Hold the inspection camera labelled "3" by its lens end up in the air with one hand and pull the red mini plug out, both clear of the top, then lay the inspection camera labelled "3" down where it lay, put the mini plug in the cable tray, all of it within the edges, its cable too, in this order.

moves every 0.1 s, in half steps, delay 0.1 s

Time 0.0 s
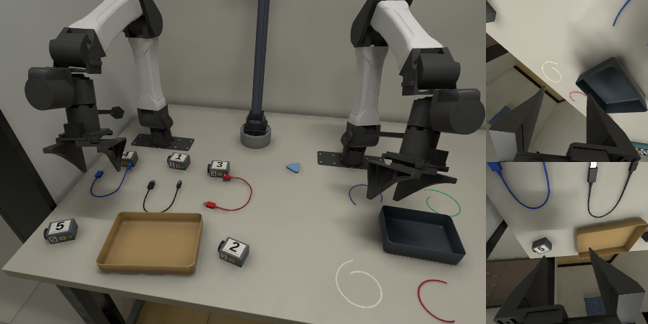C539 R417614377503593464600498504075 L570614356481585451588536529075

hold
R504500502500498500500 L498500501500502500500
R509502506500494500500 L497500502500504500500
R520504514499484498500 L490498503501508502500
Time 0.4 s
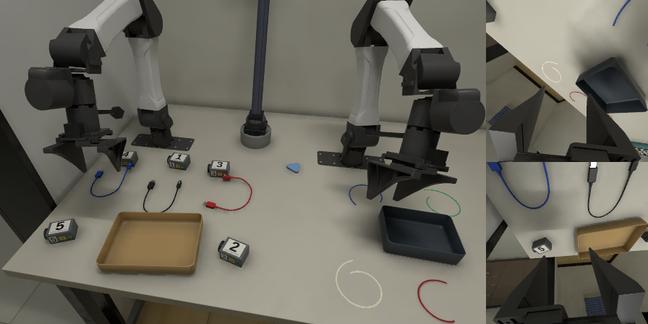C539 R417614377503593464600498504075 L570614356481585451589536529075

R536504520498474497500 L481498507502512503500
R548506525496464498500 L470498509503520505500
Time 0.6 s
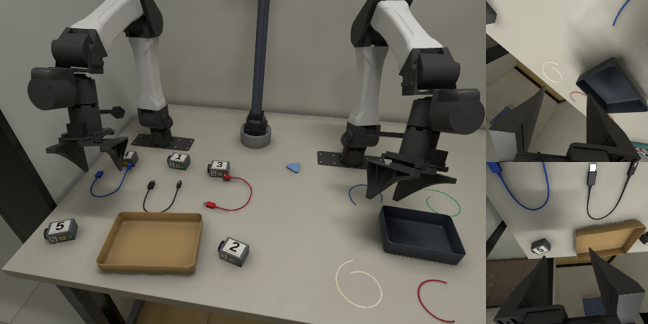C539 R418614378505593464600498508075 L569614356480585451589537527075

R554506528496460498500 L465498512503526505500
R559506532496456498500 L459496513503530505500
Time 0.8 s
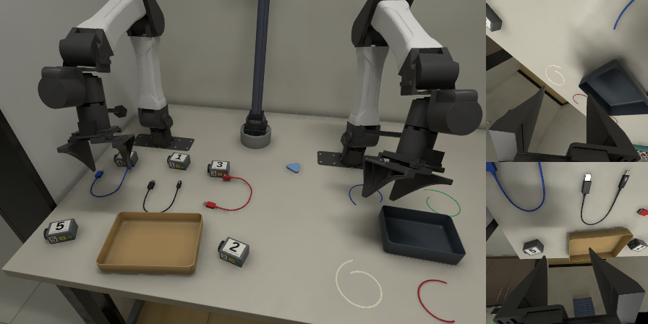C539 R422615381509593464598497519075 L567614357476585453590538523075

R560506534498454497500 L454494516504534507500
R562508537498454497500 L453494519504536507500
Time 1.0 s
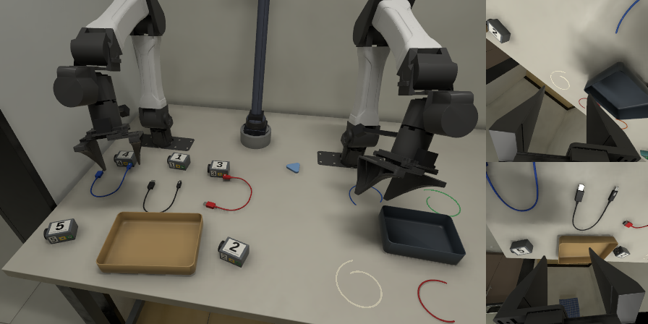C539 R428615383515592464595497532075 L563614358471585456591539515075

R561510535498456497500 L451494520504536507500
R561510538498456497500 L452494522504536507500
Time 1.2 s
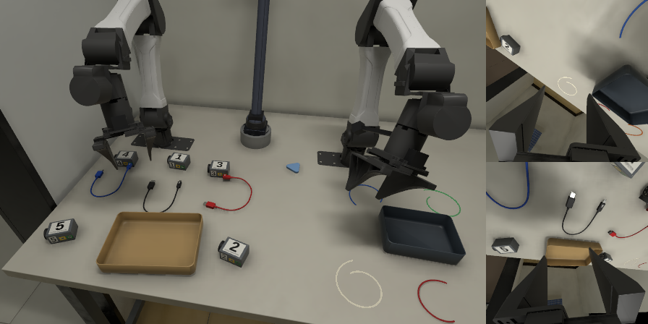C539 R433616386521592466589496546075 L559613360464585461591541505075

R562510540498456497500 L453492524505536509500
R562510540496454498500 L455492525505536509500
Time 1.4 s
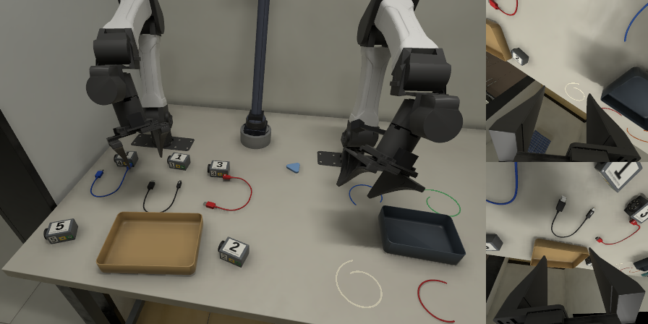C539 R439617390527591469582496558075 L555613362459585467590542495075

R562512540496454498500 L455492525505536509500
R565514538498454497500 L455492525503536510500
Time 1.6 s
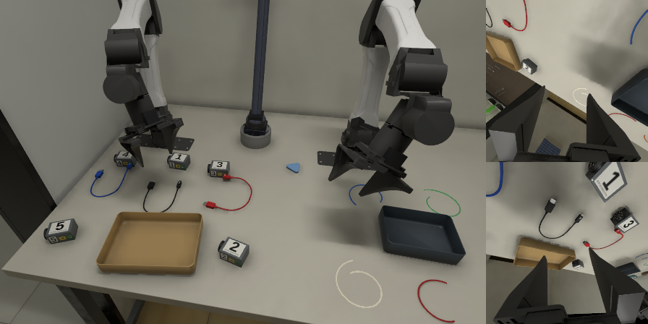C539 R445618393532590472572496569075 L550612364453584473588545486075

R566516535498456497500 L455492525503536510500
R566518535496456498500 L453492526503536510500
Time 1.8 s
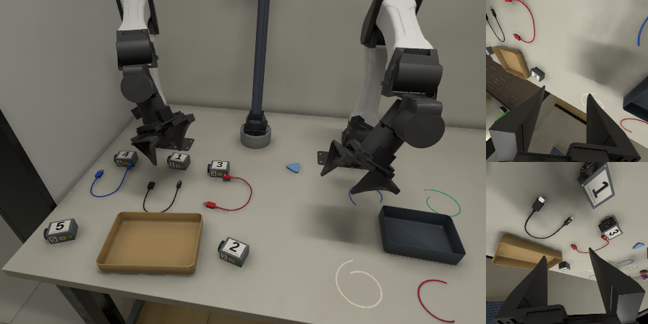C539 R451619397537590476561496579075 L546611366448583480585548476075

R562518537495456496500 L454492528503536510500
R560520536495454496500 L457492529503534510500
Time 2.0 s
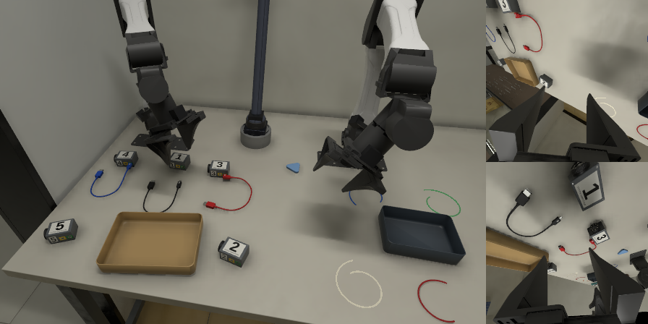C539 R457621400540590481549496587075 L542611368444582487580550467075

R559524535497456495500 L458492528503532510500
R556526534498458497500 L465494524503528510500
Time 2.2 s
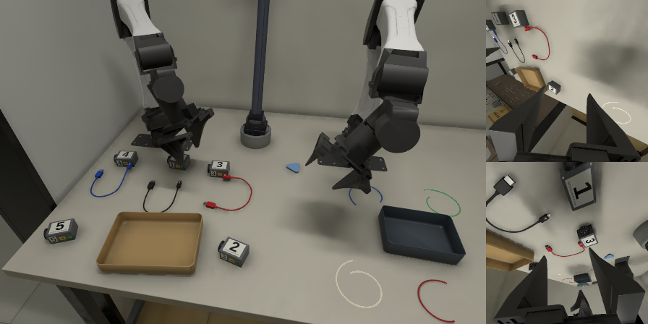C539 R462623404544589486536497593075 L538610371440580494574553459075

R552524532496460498500 L472494519504522507500
R543522525496468498500 L480496517503516505500
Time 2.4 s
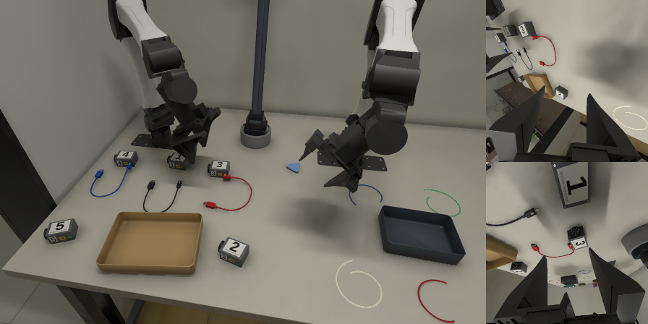C539 R468625407547588492523497597075 L534609373438578501569555453075

R531516516498478497500 L486496511502512503500
R520510509499486498500
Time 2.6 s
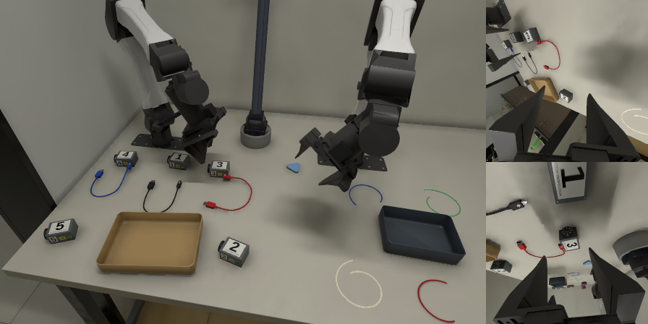C539 R472627410548588496512498599075 L532609375437577505566557450075

hold
hold
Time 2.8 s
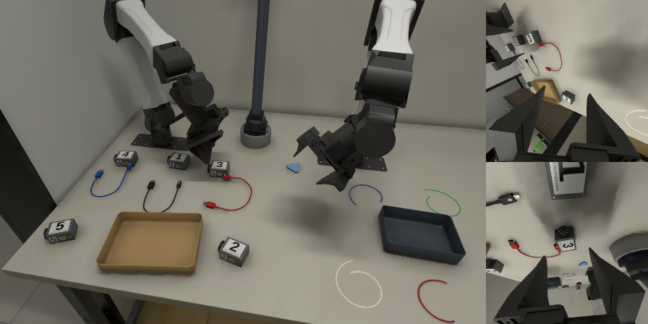C539 R474628411548588498507498600075 L532609375437577507564557448075

hold
R504508500
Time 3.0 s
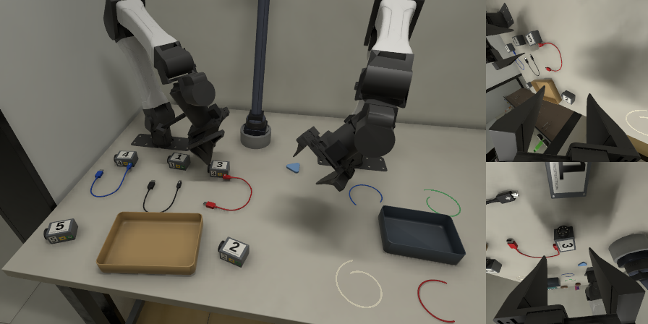C539 R474628411548588499506498600075 L531609375437577507564557448075

R506518499501500497500
R511536498501502497500
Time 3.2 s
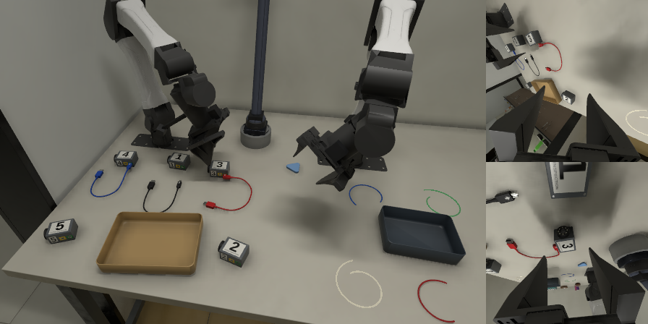C539 R474629411548588499506498600075 L531609375437577507564557448075

R513548499501504497500
R513552499
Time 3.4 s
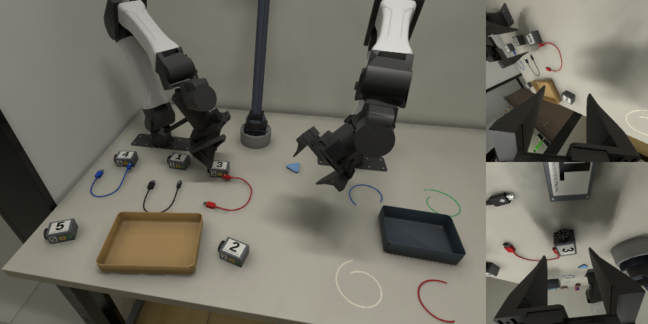C539 R475633411549587499506498600075 L531609375437577507564557448075

R513546499
R512534500
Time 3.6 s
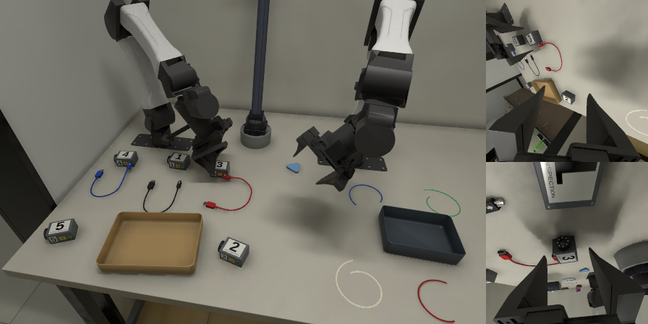C539 R477638411549587498507498600075 L531609375437577507564557448075

R507522500502502499460
R504514500500502500460
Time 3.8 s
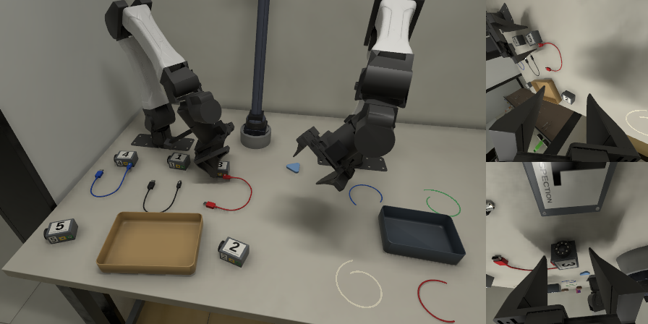C539 R478640411550587498507498600075 L531609375437577507564557448075

R503508501500500500460
R500504500500500500460
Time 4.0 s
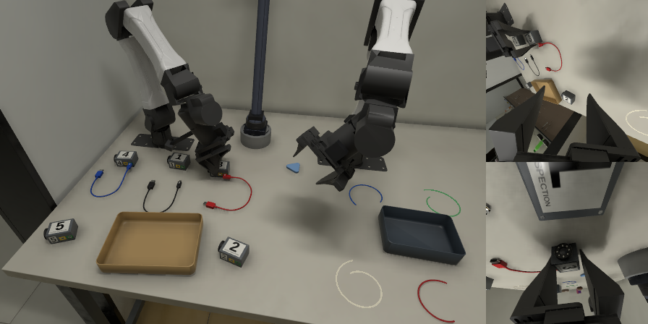C539 R478641411550587498508498600040 L531609375437577507564557448075

R500502500500500500490
R500502500500500500490
R500502500500500500490
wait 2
R500492500 L494498506502504503461
